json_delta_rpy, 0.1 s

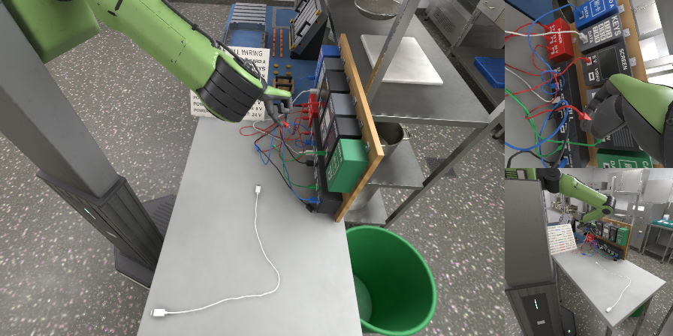R 295 -516 1058, -23 -49 -84, 87 -50 5, 0, tips 17 38 123, 18 60 125, 7 46 62, -10 43 56. Base. Camera -322 -671 1628, 56 24 -79, 42 -91 2

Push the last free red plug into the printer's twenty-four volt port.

{"arm": {"position": {"x": 8.5, "y": -3.1, "z": 0.6}, "rotation": {"roll": 0.0, "pitch": 0.1, "yaw": 3.7}, "grip": 0.01}}
